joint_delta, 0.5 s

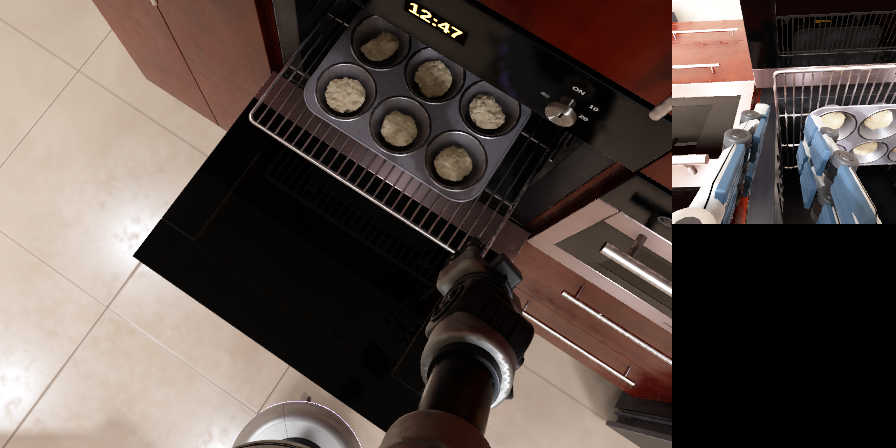R joints 2 19 125 6 12 8, 507 -10 1272, 41 1 -91, 25 96 12, 35. Torso joints 345. Camera 312 82 2083, 17 11 -98, 56 -83 0

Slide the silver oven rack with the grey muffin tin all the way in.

R338684609584023665465
